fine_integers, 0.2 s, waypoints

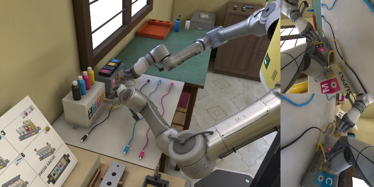R 717 -230 62, 82 -12 -56, 14 99 0, 0, tips 17 39 134, 17 62 136, 7 49 68, -11 47 60. L 740 -22 62, 83 -11 -55, 13 99 -1, 0, tips 17 -40 133, 17 -63 135, 7 -48 67, -11 -47 60. Base. Camera 451 813 727, 14 -80 -58, -98 -20 4
71685,-23024,6156,1559,21638,-787,0,1667,3902,13388,1728,6155,13584,704,4869,6755,-1094,4701,6034,74020,-2216,6152,1320,21464,-837,0,1696,-4031,13299,1717,-6282,13525,716,-4827,6733,-1075,-4708,6009,0,0,0

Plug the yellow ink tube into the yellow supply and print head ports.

72491,-23436,6075,1589,21605,-827,0,2248,7606,11528,2566,2337,11385,700,4874,6755,-1093,4707,6036,74835,-2101,6076,1300,21446,-784,32,2196,-7531,11500,2487,-2670,11534,706,-4829,6815,-1074,-4715,6011,24,8,3
